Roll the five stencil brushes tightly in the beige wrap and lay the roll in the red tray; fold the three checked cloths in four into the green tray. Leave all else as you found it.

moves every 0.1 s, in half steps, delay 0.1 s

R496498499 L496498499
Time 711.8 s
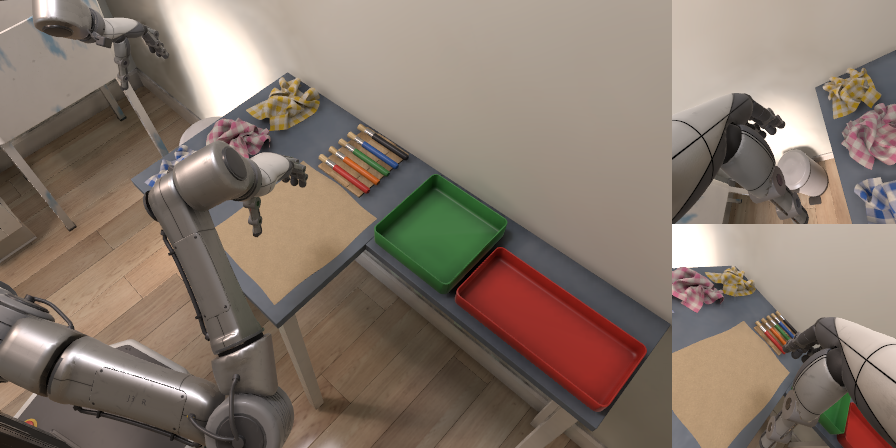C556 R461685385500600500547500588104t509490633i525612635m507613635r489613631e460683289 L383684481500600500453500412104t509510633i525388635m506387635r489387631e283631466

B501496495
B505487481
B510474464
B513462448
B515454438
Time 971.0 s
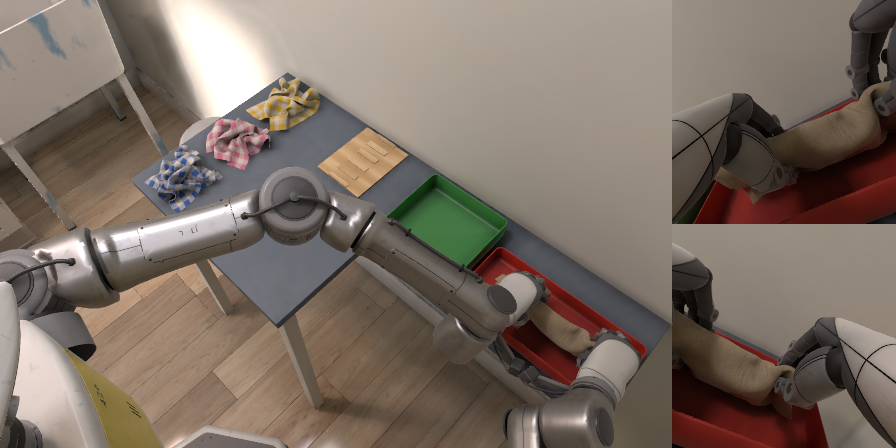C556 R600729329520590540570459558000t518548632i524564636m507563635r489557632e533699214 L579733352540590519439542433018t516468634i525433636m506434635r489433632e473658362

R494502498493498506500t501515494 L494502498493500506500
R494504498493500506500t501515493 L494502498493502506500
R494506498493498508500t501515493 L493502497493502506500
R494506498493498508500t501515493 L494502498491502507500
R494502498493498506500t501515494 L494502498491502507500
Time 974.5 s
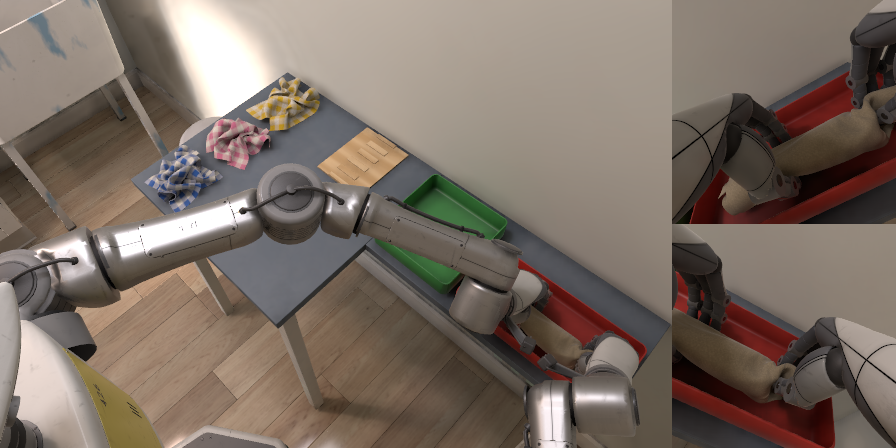C556 R598736327498598519573488568000t518548632i524563636m506562635r489557632e540685220 L577737350519598497430512430045t514480634i525419635m506419635r489419632e472661366

Rt501516493 Lm500496500
Rt501516493i499486495 Lt500502500
Rt501516493m500493497
Rt501516493i498486495
Rt501516493
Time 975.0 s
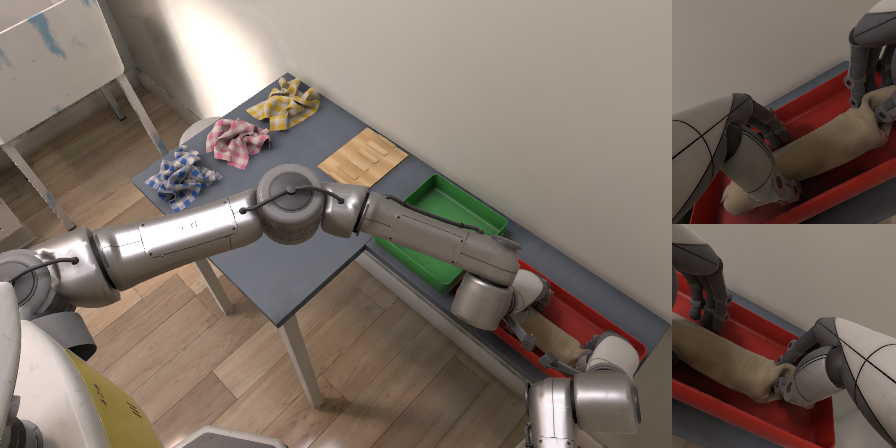C556 R598736327497598519573489568000t518548632i526563636m506562635r489557632e540684221 L577737350518598496429510430054t513485634i525414635m506415635r489414632e472661366

Rt501516493
Rt501516493
Rt501516493
Rt501516493
Rt500508496i499491497m500498499r500504500
Rt497490500i500505499m501509500r500512500
Rt496475502i500516500m500512500r500524501
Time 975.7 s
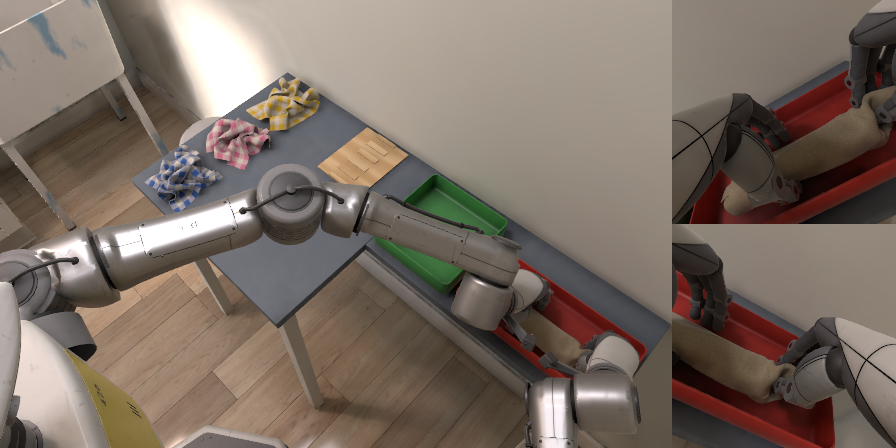C556 R598736327497598519573489568005t518544632i525564635m506566635r489564632e540684221 L577737350518598496429510430054t513485634i525414635m506415635r489414632e472661366

Rt495472502i500518500m500518500r500519500
Ri500514500r500512499
Rt499492500r500505499
Ri500502500
hold
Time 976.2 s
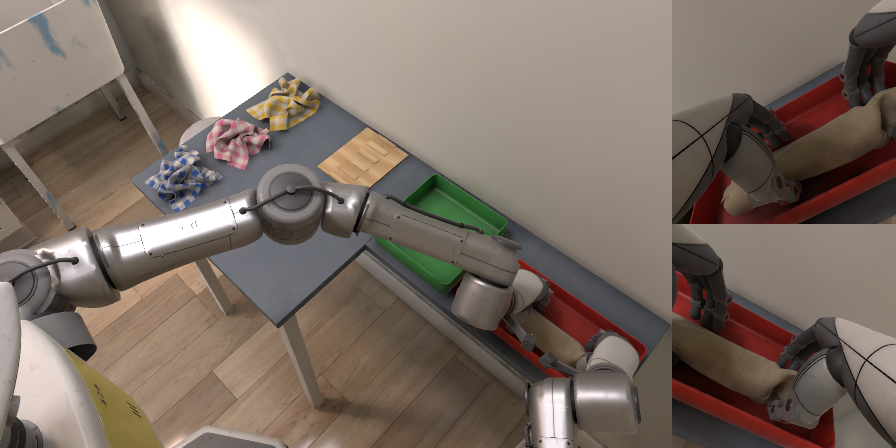C556 R598736327497598519573489568046t514520634i525582635m506582635r489582631e540684221 L577737350518598496429510430054t513485634i525414635m506415635r489414632e472661366

hold
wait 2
R497498501499500502500t500499500i500501500m500501500r500501500 L496496500497500501500m500499500
R497496501497500503500t500498500m500502500r500502500 L496496500497500503500t500501500i500499500m500498500r500499500
R496492499496498505500i500502500m500502500r500502500 L496494500493500506500
R496488499494498504500 L494492498491502507500t500501500i500498500r500498500
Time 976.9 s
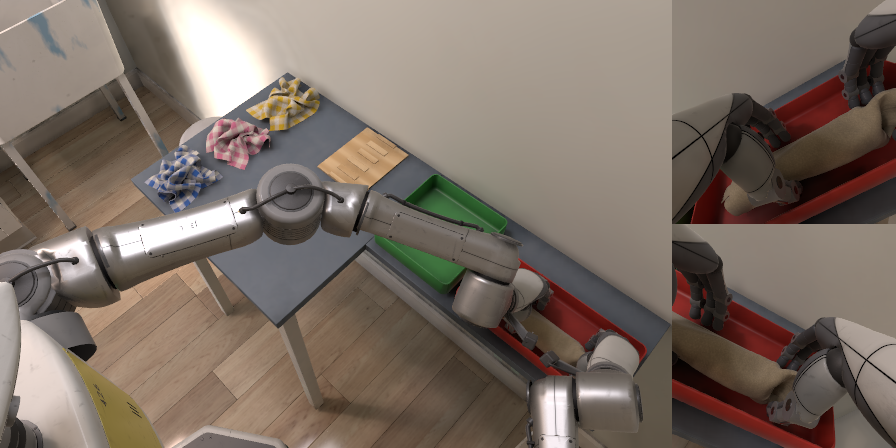C556 R598736327495598517573492568049t513518634i525583635m506583635r488584631e541683222 L577736350516599494429507430056t513485634i525414635m506413635r489413632e472661366

R498486499494498504500t500498500i500502500m500502500r500502500 L494488498490502509500t500501500m500499500
R496484500494500504500 L494486498493502508500
R497482501496500505500i500502500r500502500 L494484498493502506500
R498480499496498505500t500499500m500501500 L496480499494502504500t500501500i500499500m500499500r500499500
R498480499496498505500t500499500 L497480501497502503500
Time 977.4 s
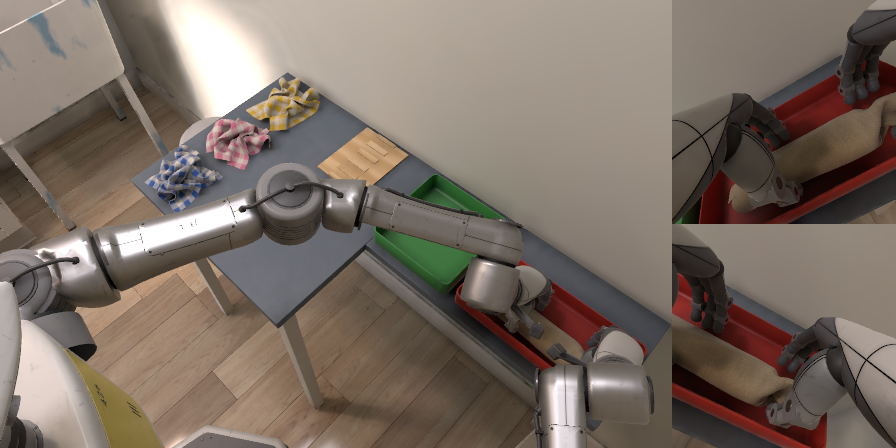C556 R597732327490599513572498569053t513517634i525585635m506585635r488586631e542679224 L576733349509599487428497431058t513486634i525412635m506412635r489412632e472661366

R496480500494500504500t500498500i500501500m500501500r500501500 L496480500497500503500
R496478500495500502500 L496478500497500503500
R496478500497500503500t500499500 L494476500497500503500
R496472500497500503500 L494472500
R494468500497498503500 L491468501497500501500
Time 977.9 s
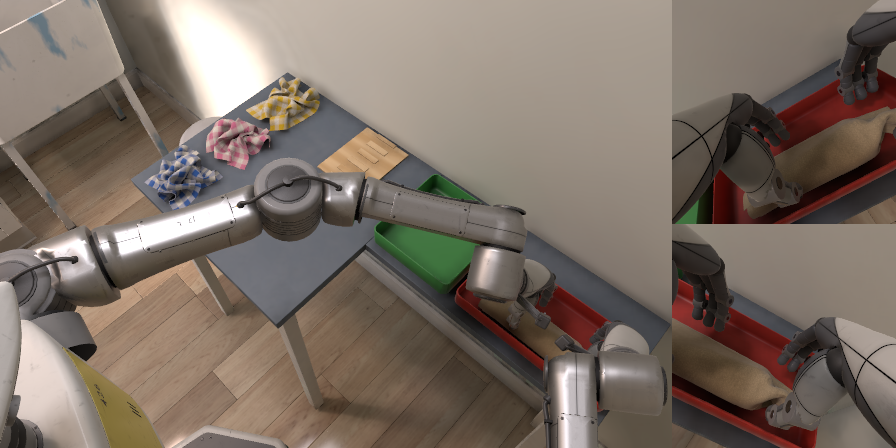C556 R597727327487599509572503569055t513515634i525586635m506586635r488587631e543675225 L576728349506599485428494431059t512487634i525412635m507411635r489411632e472658367

R491464501 L489464500
R489462500497500501500 L487460500
R489460500497500501500 L487456500
R490460498 L487458500
R492462499499500502500 L489460500
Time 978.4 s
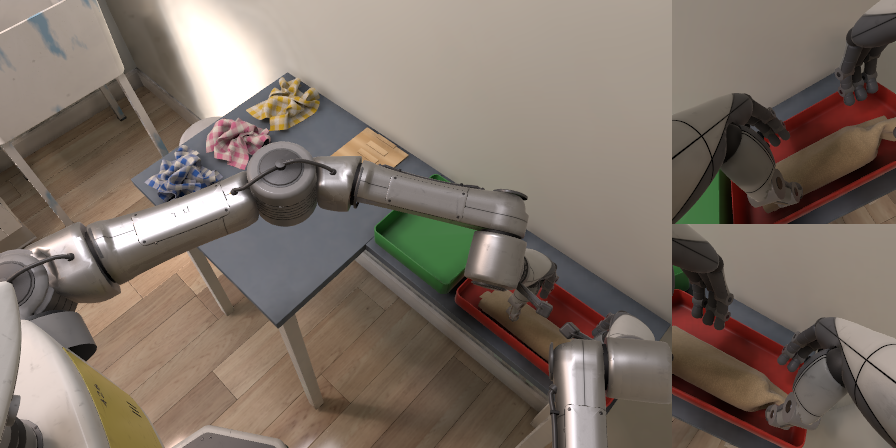C556 R595717326485599507571505570055t513515634i525586635m506586635r488587631e544670225 L573717349506598484428493431059t512487634i525412635m507411635r489411632e470653370

R492464499499500502500 L491464501
R491472501 L492474499
R493482502497500501500 L491482501
L493488502
hold
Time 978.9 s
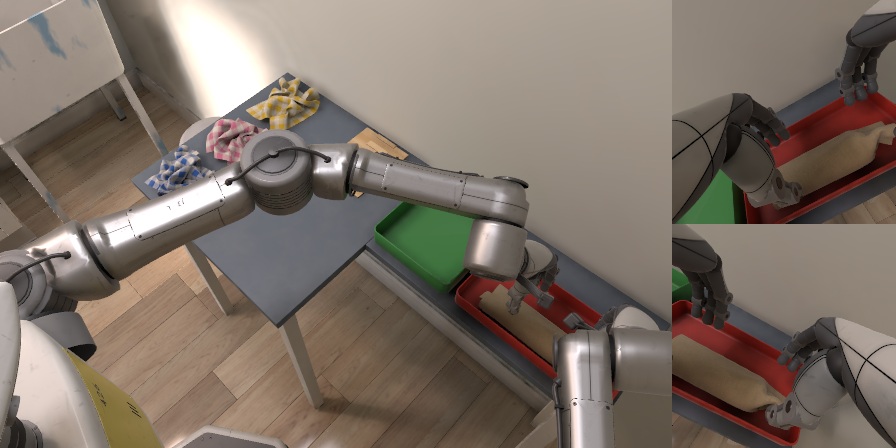C556 R594713327484599506571507570055t513515634i525586635m506586635r488587631e544667225 L572713349506598484428493431059t512487634i525412635m507411635r489411632e469649372

hold
R496496499
Rt500499500i500501500m500502500r500501500 Lt500501500i500499500m500499500r500499500
R496498500 L496500500
R495502502503500499500i500502500r500502500 L496502500t500502500i500499500m500499500r500499500
R492504505t500497500i500503500m500502500r500503500 L493506502501500498500t500503500i500497500m500497500r500497500
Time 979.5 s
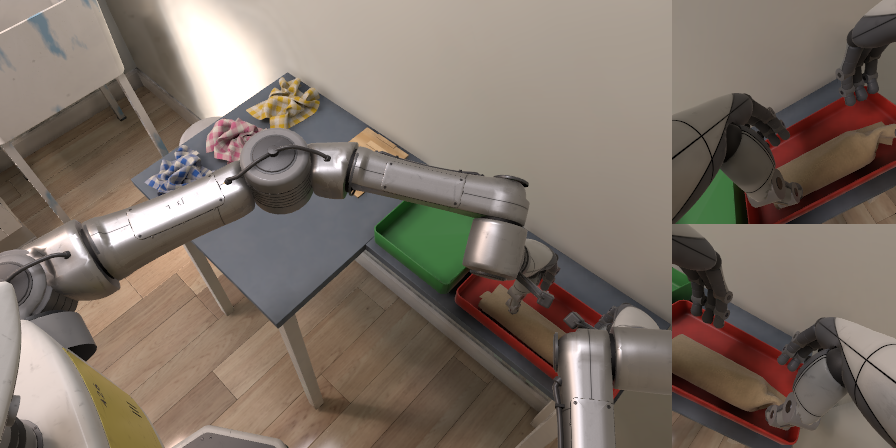C556 R594713327484599506571507570057t513514634i525587635m506588635r488588631e544667225 L572713349506598484428493431060t512487634i525411635m507411635r489410632e469649372

R490506505503500499500t500498500i500502500m500501500r500502500 L492506504501500496500t500501500i500498500m500499500r500498500
R487508506503500499500t499496500i500504500m500504500r500504500 L490508505501500496500t499504500i500496500m500496500r500496500
R487510506504500500500t500499500i500501500m500501500r500501500 L490508505501500496500t500501500i500499500m500499500r500499500
R486508508504500500500t499496500i500504500m500504500r500504500 L490510503501500496500t499504500i500496500m500496500r500496500
R489508507t500499500i500501500m500501500r500501500 L490510505501500496500t500501500i500499500m500499500r500499500
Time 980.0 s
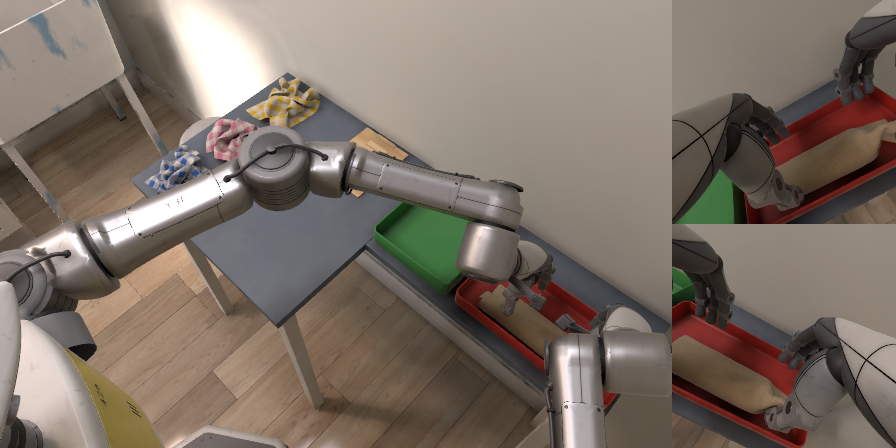C556 R592715328485598510571504570064t512511634i525591635m506591635r488592631e544670224 L571715350509598485427496431068t512491634i525407635m507407635r489406632e467650375

R489510507503502499500t499496500i500504500m500504500r500504500 L490510505501498496500t499505500i500496500m500495500r500496500
R486510508503502497500t500499500i500501500m500501500r500501500 L490510505501498496500t500502500i500499500m500499500r500499500
R485510507505500498500t499496500i500504500m500504500r500504500 L490510503501500496500t499504500i500496500m500496500r500496500
R487508506t500499500i500501500m500501500r500501500 L490510503500500496500t500501500i500498500m500499500r500498500
R489508507504500500500t499496500i500504500m500505500r500504500 L490510503500500496500t499505500i500495500m500495500r500495500
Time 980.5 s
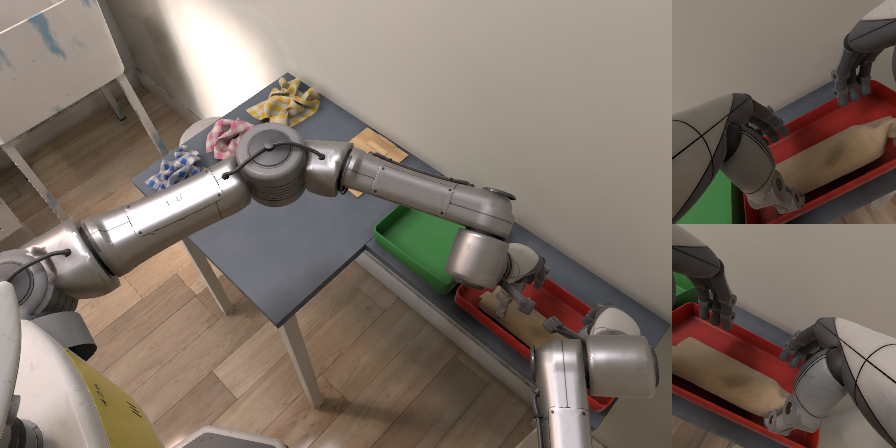C556 R590718330486598513572501570072t511507634i525595635m506595635r488596631e543673223 L569718351512598486428499431076t511495634i525403636m507403635r489402632e466651377

R488508508t500498500i500501500m500502500r500501500 L490510505501500496500t500502500i500498500m500498500r500498500
R486510508503502499500t499495500i500504500m500505500r500504500 L490508505501498496500t499505500i500496500m500495500r500496500
R487510506503502497500t500498500i500502500m500501500r500502500e497510501 L490508503501498496500t500502500i500498500m500498500r500498500
R487510506505500498500t499496500i500505500m500504500r500505500e498508499 L490510503501500496500t499505500i500495500m500495500r500495500
R490510505t500498500i500502500m500502500r500502500 L491514501501500496500t500502500i500498500m500498500r500498500
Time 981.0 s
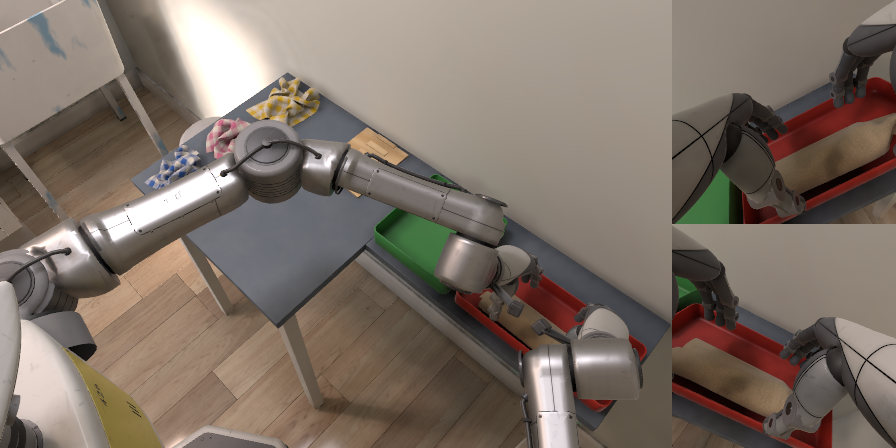C556 R587721332488598516572498569080t511503634i525599635m506599635r488599631e543675222 L568721352516598487428502430086t510500634i525398636m507398635r489398632e465651379

R490514505503500499500t499495500i500505500m500505500r500505500 L493518502t499505500i500495500m500495500r500495500
R492518504t499493500i499507500m500507500r500507500 L496520500501500498500t499504500i500496500m500495500r500495500
R493522502503502499500t499493500m500507500 L496522500
R496522500i500504500 L496522500
R496524499i500501500r501502500 L496522500501500498500
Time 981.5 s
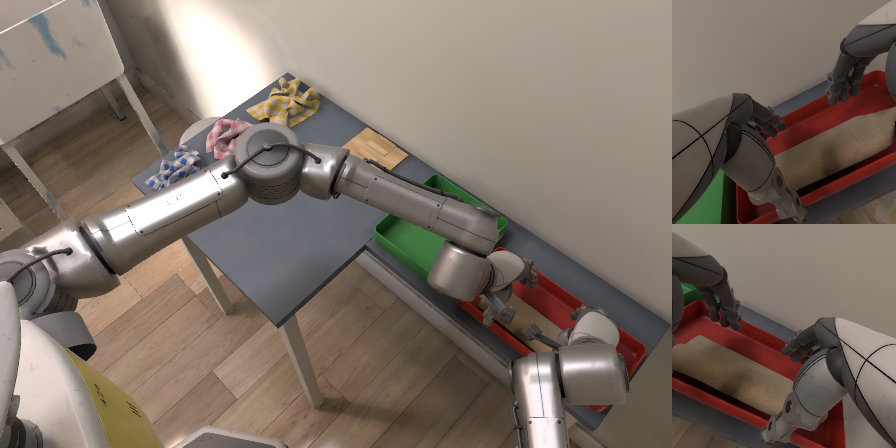C556 R586726333489598518573496568098t509494634i525608635m506608635r488608631e542679222 L567727352517598488428504430099t509506634i525392636m507392635r488391632e465654380

R498524499501500498500 L496522499
R498522499 L496520499
R496520500 L497518501
R496516500 L497514501
R497514501 L496514500
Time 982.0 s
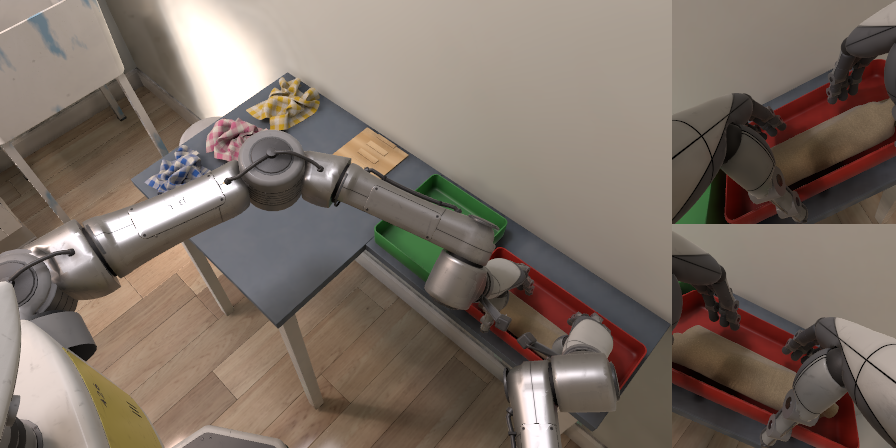C556 R586733333489598518573495568099t509493634i525608635m506609635r489610631e541683222 L567733352518598488428504430099t509506634i525392636m507391635r488391632e465657379

R498514499 L496512500
R498514499 L497512501
R498512499 L498512499
R497510501 L498512499
R496508500 L496508499
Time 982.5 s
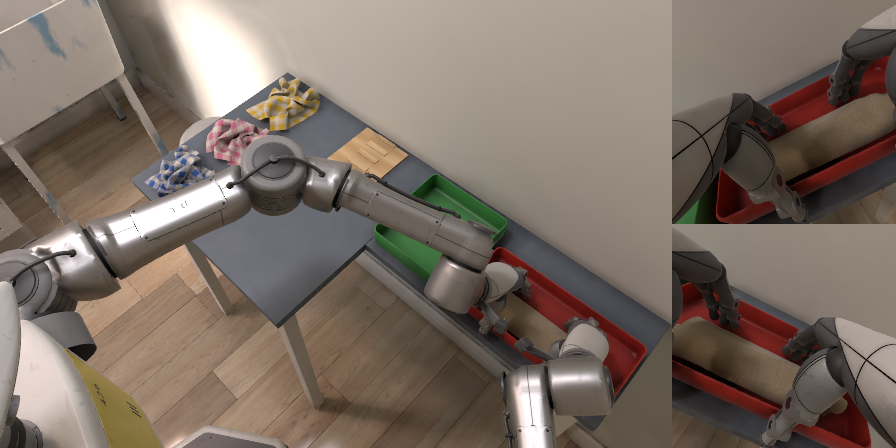C556 R586736333489598518573495568099t509493634i525608635m506609635r489610631e540685222 L567736352518598488428505430099t509506634i525392636m507391635r488391632e465660378

R496504500 L496504500
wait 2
R498498499
hold
Ri500498500m500498500r500498500 Li500501500m500502500
R497498501t501503500i500497500m500497500r500496500 L497498501t500498500i500502500m499500500r500503499
Ri500495500m500495500r500495500 Lt500496501m500501500r500506499
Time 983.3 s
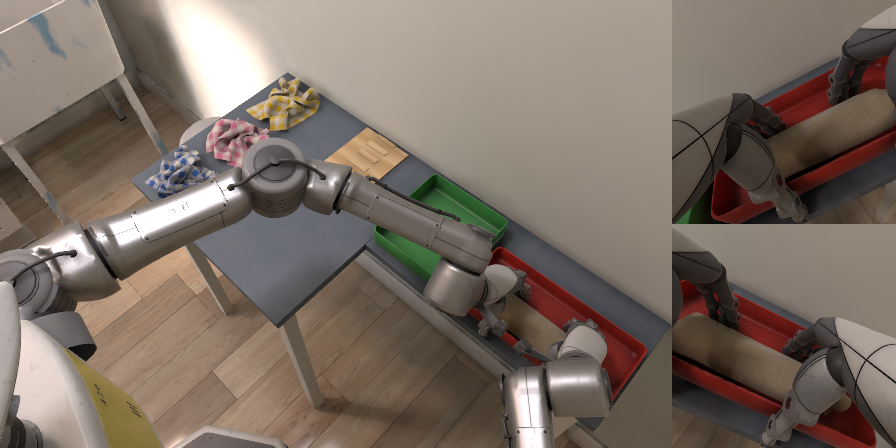C556 R586738333489598518573495568096t509494634i525606635m506607635r489608631e540686222 L567738352518598488428505430097t509506634i525393636m507392635r488392632e465660378

R499498502t501503499i500496500m500495500r500495500 L499498502t500500499m500502500r500499500
Rt500503499 Lt500498499i500503500m500505500r500501500
Rt500499500m500499500 Lt500498499i500504500m500505500r500503500
Rt500505501i500495500m500497500r500495500 Li500501500m500501500
Rt500502500i500499500m500499500r499500500 Lt500494501i500503500m500502500r500506500
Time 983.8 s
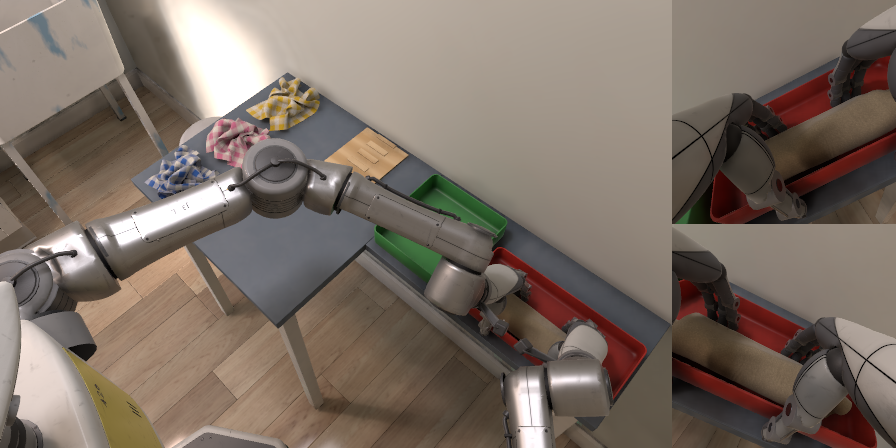C556 R586738333489598518573495568086t510499634i525600635m506601635r489601631e540686223 L567738353518598488428505430089t510502634i525397636m506396635r489397631e465660378

Rt500501500i500499500m500498500r500499500 Lt500498500i500501500r500502500
Rt500501499 Li500499500m500501500r500502500
Rt500503500i500496500m500498500r500496500 L496498499t500495500i500501500m500502500r500503500
Rt500501500i500499500m500499500r500499500 Lt500489501i499505501m500503500
Rt500501500 Lt500486501i499508501m500504500r500503500
Rr500502500 Lt500501500i500501500m500501500r500498500
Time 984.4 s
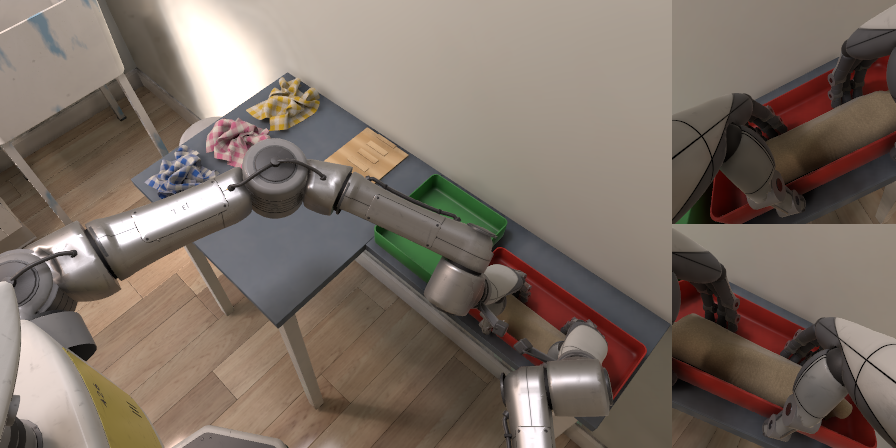C556 R586738333489598518573495568082t511501634i525599635m506600635r489600631e540686223 L567738352518598488428505430076t511493635i524402636m506400635r489402631e465660378

R496498500t500501500i500499500m500499500r500499500 Li500497499m500501500r500499500
Rt500503500i500498500r500497500 Lt499505499i501495499
Rt500508500i500495500m500497500r500493500 L496498499t500497500i500499500m500502500r500504500
R494496498t500502500i500498500r500498500 L494498498503498499500t500490500i500504500m500503500
Rt500504500i500497500m500498500r500497500 Lt500499500i500503500
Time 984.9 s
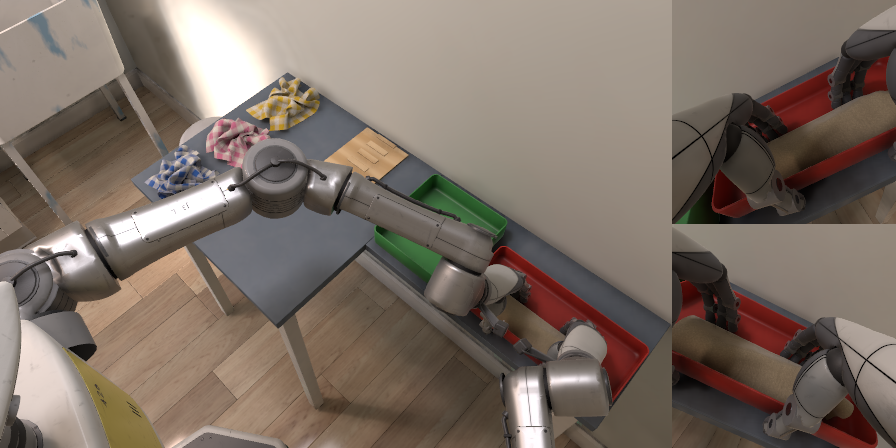C556 R586738333489598518573495568074t511507634i525596635m506598635r489596631e540686222 L567738352518598488429505430078t511495634i525399636m506402635r489403631e465660378

R495498496t500499500i500499500m500498500r500501500 L494496498t500501500i500503500m500502500
R494498498t500501500i500498500r500499500 L494496498t500500499i500499500r500502500
R494498498t500501500m500499500r500498500 L493498497t500493500i500502500m500502500r500503500
R494496498t500506500i500496500m500499500r500495500 Lt500501500i500500499r500502500
R495496496t500502500i500497500m500497500r500498500 L494498498t500499500i500504500m500503500r500502500
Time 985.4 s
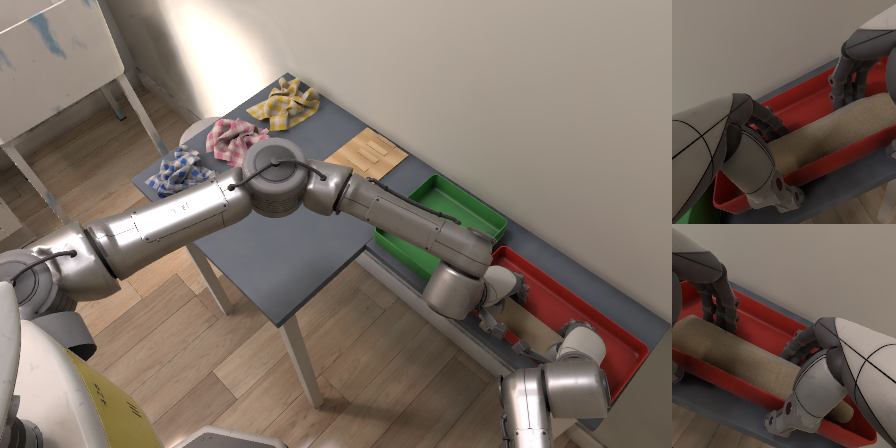C556 R585738332489598518573495568070t512509634i525594635m506596635r489594631e540686222 L566738352518598489429506430069t512489634i525403635m506405635r489406631e465660378

R494496498t500502500m500499500r500496500 L494498498t500499500i500505500m500504500r500503500
R494498498501500498500t500507500i500495500m500497500r500495500 L494496498t500501500i500501500m501500500r500503500
R494498498t500509500i500494500m500497500 L494496498t500495500i500503500m500502500r500505500
R495498496t501512499i500493500m500496500 L493498495t500490500i500505500m500503500
R495498496t500509499i500494500r500496500 Lt500491500
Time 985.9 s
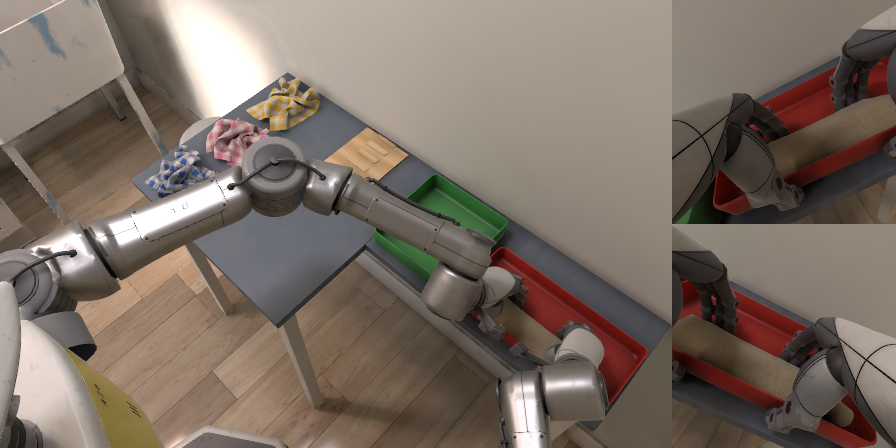C556 R584738331490598519573494568064t512511634i525591635m506592635r489591631e540686220 L566737351519598489429506430066t512489634i525407635m507408635r489410631e465659378

R494498498t501512499i500492500m500496500r500498500 L494498498t501488499i500507500m500504500r500504500
R494496500t500510499i500493499m500494499r500498500 L494498498t500489498i500507499m500506499r500505500
Rt499495501i500502500m500498500r500501500 Lt499504500i500501500m500502500r500500501
Rt499492501r499500500 Lt499508500r500498500
Rt498491500r500501500 Lt499509500i500497500
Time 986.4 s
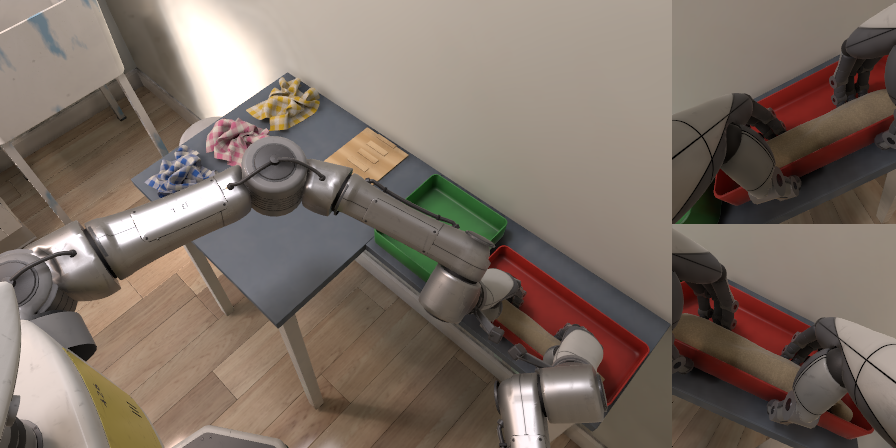C556 R584738331490598519573494568055t513516634i525587635m506587635r489588631e539687220 L565738351518598489429506430054t513483634i525414635m507413635r489413632e465659378

R498498499t500497500 Lt499503500i500499500
hold
Rt500502500 Lt500499500
Lt500499500
hold
Rt500499500 Li500499500m500499500
Rt500499500
Rt500498500i500502500m500502500r500502500 Lt500501500i500498500m500498500r500498500
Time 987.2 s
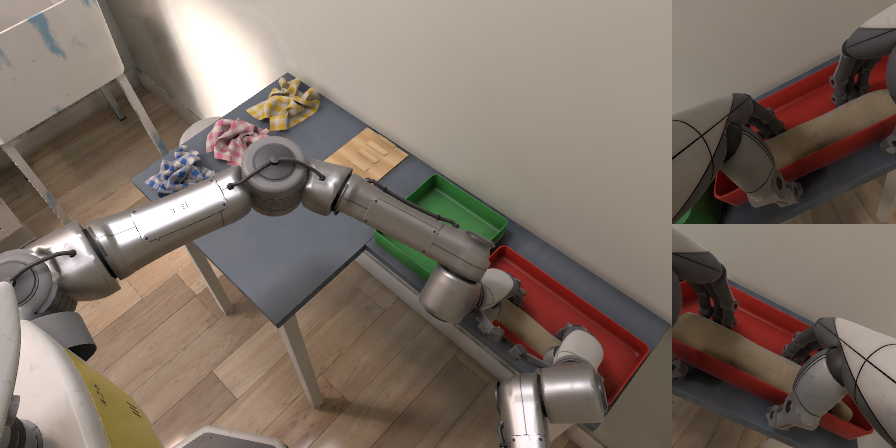C556 R584738331490598519573494568058t513514634i525587635m506588635r489588631e539687220 L565738351518598489429506430058t513486634i525412635m507412635r489412631e465659378

R497496501t500498500i500503500m500503500 L497496501t500503500i500497500m500497500r500497500
Rt500499500i500502500m500502500 L499496502t500502500i500499500m500499500r500498500
R499496502t499496500i500504500m500504500r500504500 L499494502t499504500i500496500m500496500r500496500
R499496502t500498500i500501500m500501500r500502500 L499494502t500501500i500499500m500499500r500499500
R499492502499500502500t499496500i500504500m500504500r500504500 L499490502497502501500t499504500i500496500m500496500r500496500
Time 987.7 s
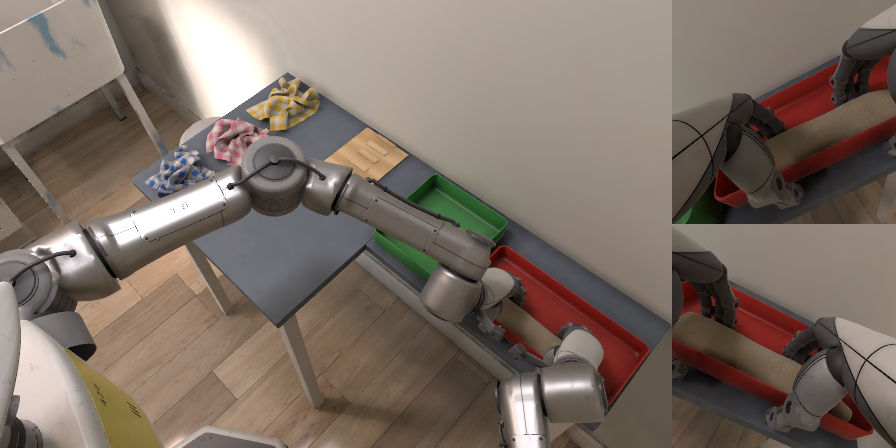C556 R584737331490598519573494568066t512510634i525592635m506592635r489592631e540686220 L565737351518598489429506430065t512490634i525408635m507408635r489408631e465659378

R497488501t500498500i500501500m500501500r500501500 L497486501t500501500i500499500m500499500r500499500
R497482501t500497500i500503500m500503500r500503500 L497478501497500501500t499503500i500497500m500497500r500497500
R497478501497498501500 L497474501497500501500t500501500i500499500m500499500r500499500
R497472501 L497470501497500503500t500502500i500498500m500498500r500498500
R497472501497500503500m500501500 L497470501
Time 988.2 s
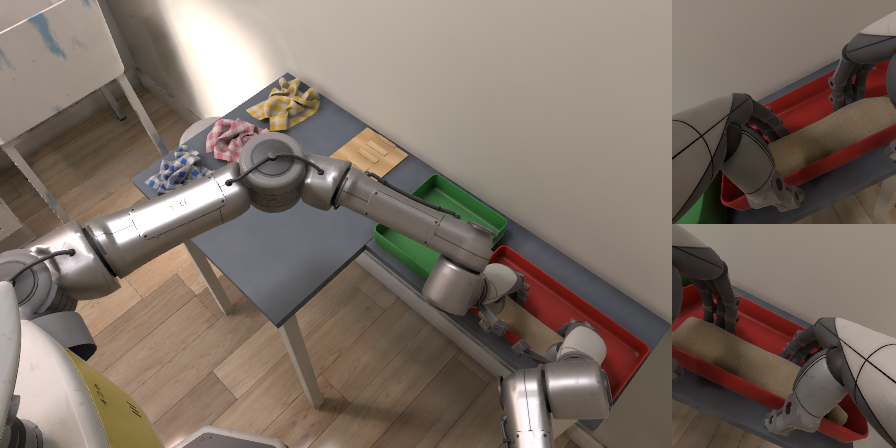C556 R584734331488598518572496569071t511507634i525595635m506595635r489595631e541683221 L566733351517598487428503430070t512492634i525406635m507406635r489405631e465657379

R497472501497500503500 L497468501499502504500
R498470499 L493468502497502503500i500501500m500501500r500501500
R496470500497498503500 L487468506497504503500m500501500
R491466501495498502500t500501500i500498500m500498500r500499500 L481466510498504506500t500498500i500502500m500502500r500502500
R487462501493500502500t500503500m500499500r500498500e508470514 L474462518497506507500t500496500m500501500r500502500
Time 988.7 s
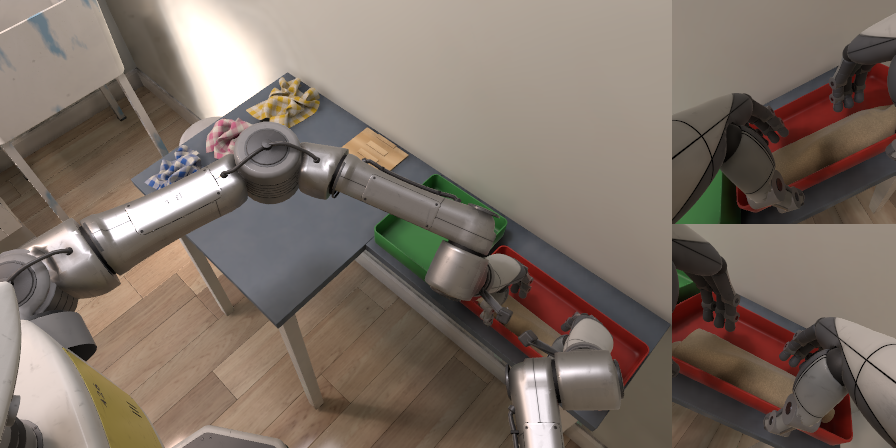C556 R584727331485598515572500569072t511507634i525595635m506595635r489595631e542678222 L564725352513598485427499432071t511493634i525406635m507406635r489405631e463652382

R483460500491500501500t500507500i500496500m500498500r500496500e508466514 L470460519497508507500t500492500i500504500m500502500r500503500
R480456501491498501500t500502500i500498500m500498500r500498500 L467460520497508507500t500498500i500503500m500503500
R476454502490498503500t500501500m500499500r500497500 L468462518497508507500t500497500m500502500r500503500
R478456502490498503500t500505500i500496500m500497500 L468464516499506508500t500493500i500505500m500503500
R480460503490498503500t500502500i500497500r500497500 L471468515499506508500t500499500i500502500r500502500
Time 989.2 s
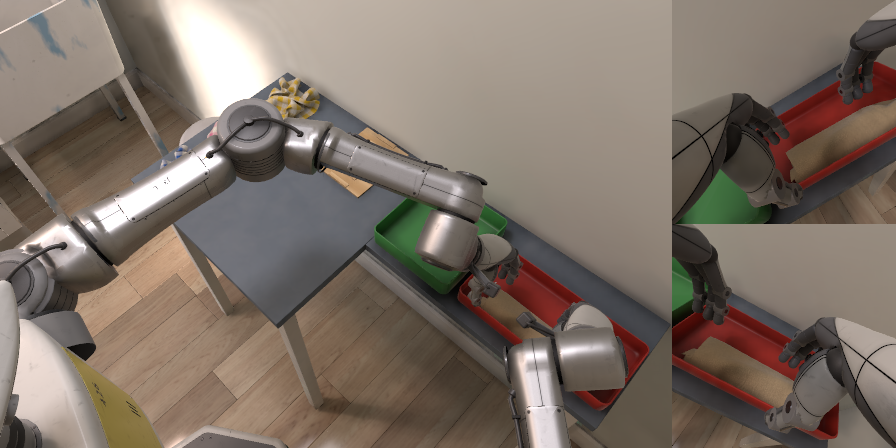C556 R580717331484598507571506570065t512511634i525591635m506593635r489592631e544670224 L557716356506598482423493436062t512487634i525409635m507409635r489409631e457646389

R485470501493498502500i500499500m500499500 L478474513498504506500t500498500i500502500
R489478500496500500500t500506499i500496500m500497500 L484482509499504504500t499503500i500499500m500501500r500501500
Rt500499500i501500500m500498500
R496494500i500501500
Ri500502500 L498498499
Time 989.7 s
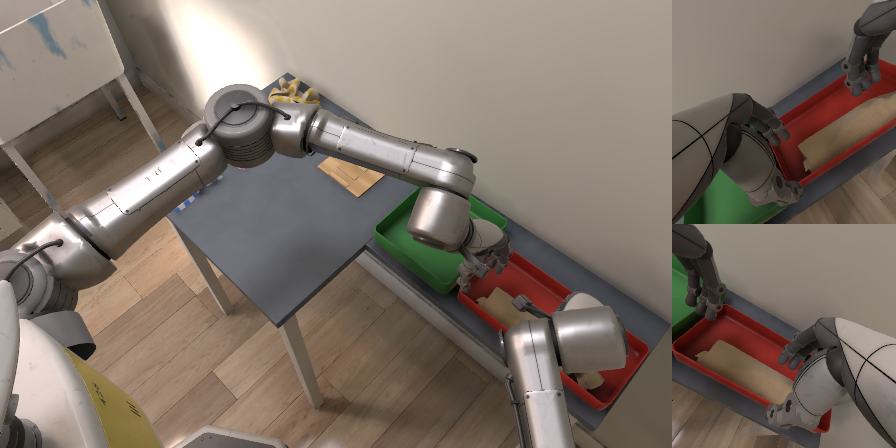C556 R577711331483598503571510570057t513515634i525587635m506589635r489589631e544667225 L553711359502598482422490439059t513486634i525411635m507411635r489410631e454644392

hold
hold
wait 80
B499505501
B497514504
B495526507
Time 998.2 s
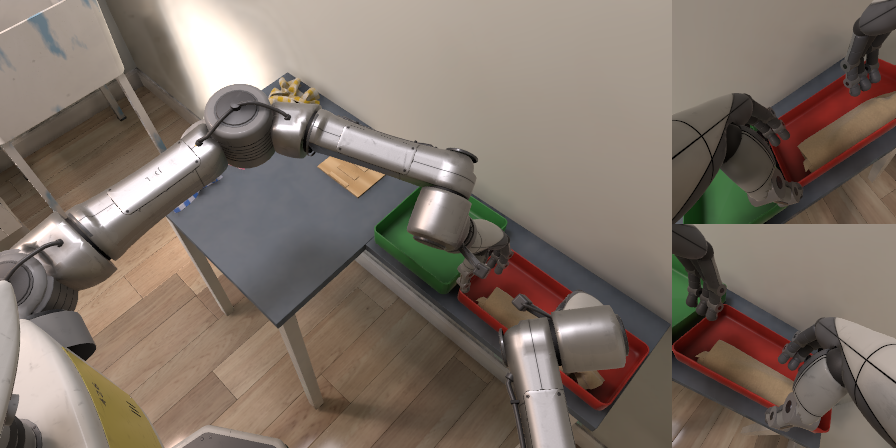C556 R577712332483598503571510570060t512513634i525589635m506589635r489589631e543667228 L552711359501598482422490439059t513486634i525411635m507411635r489410631e452644394

B493536509
B491545512
B490553514
B489559516
B487564517
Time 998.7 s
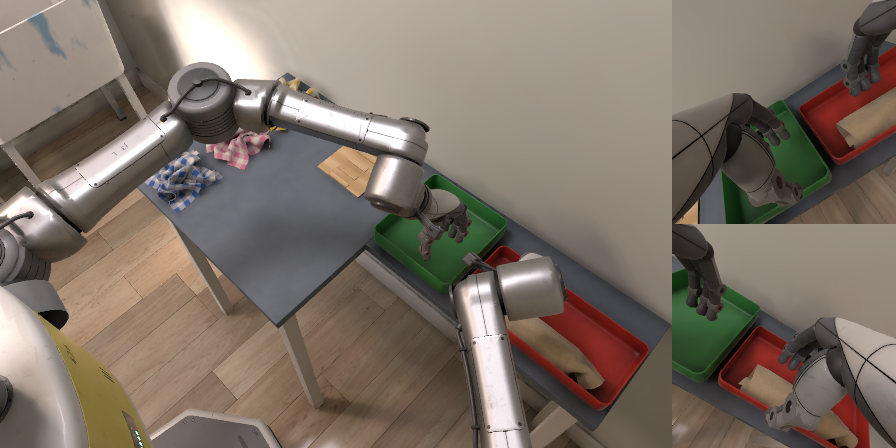C556 R555711359483598502567510573060t512513634i525589635m506589635r489589631e527667251 L529711385502598482425490435059t513486634i525411635m507411635r489410631e429644413

B486568518
B486570518
B486570519
B486567519
B487564517
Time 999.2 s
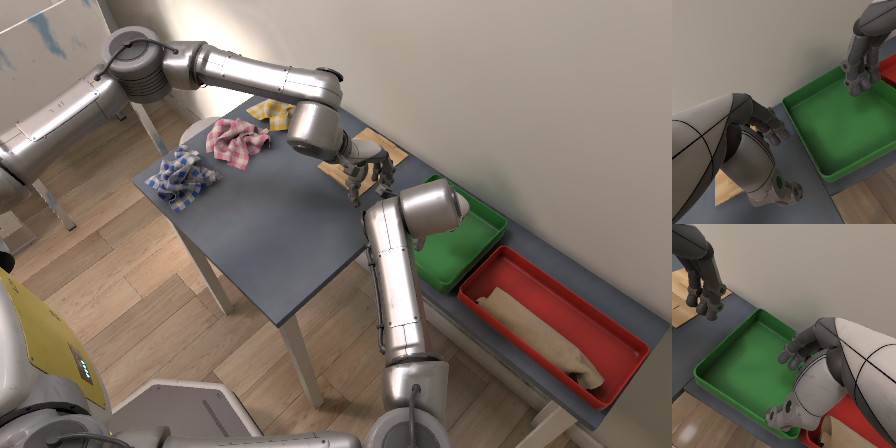C556 R525711391483598501563510577060t512513634i525589635m506589635r489589631e502667285 L498711415504598482429490431059t513486634i525411635m507411635r489410631e393644440

B488559516
B490553514
B491545512
B493536509
B495526507
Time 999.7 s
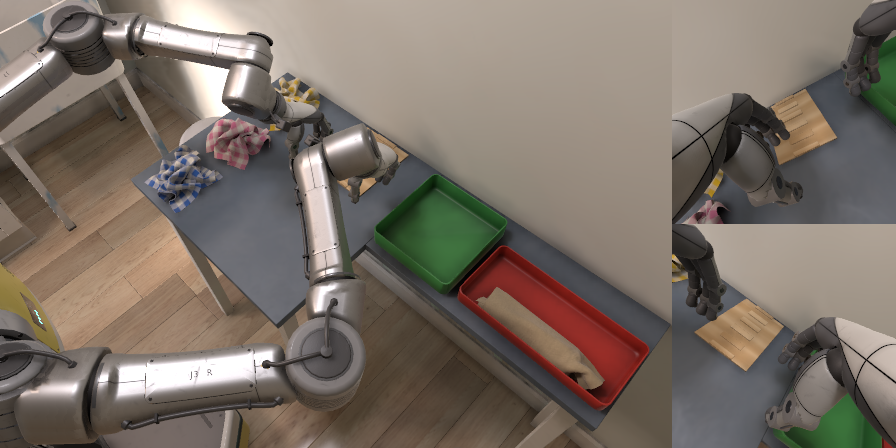C556 R498711417483599500559510580060t512513634i525589635m506589635r489589631e482667308 L470711440505598482432490427059t513486634i525411635m507411635r489410631e366644458

R502500494500500500500 B497515504
hold
hold
hold
hold
